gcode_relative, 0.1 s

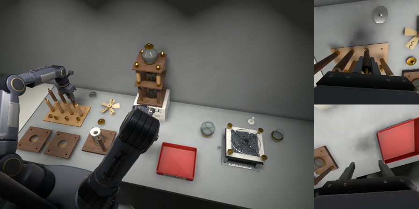R 382 -277 981, 1 0 -100, -23 -97 0, 72. L 630 288 909, 0 0 -100, -19 -98 0, 21. Base. Camera -119 -472 1887, 63 15 -77, 21 -98 -2

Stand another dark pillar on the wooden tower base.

T2 G91 G1 X-1.2 Y-0.8 Z19.7 A0.0 B0.2 C0.5 S0.3
